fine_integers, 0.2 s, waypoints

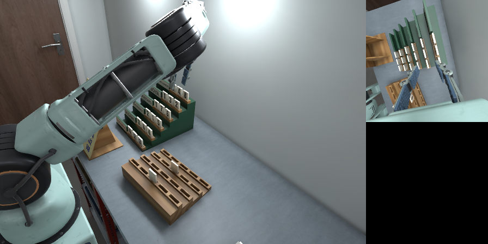R 600 281 1116, 0 21 -98, 100 1 0, 53. Base. Camera 84 -370 1511, 52 62 -58, 78 -62 5
59956,28094,111587,-20997,-21186,-2276,5299,0,0,0

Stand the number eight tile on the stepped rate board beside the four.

55086,28354,112187,-20979,-21149,-2163,9290,-16,12,0
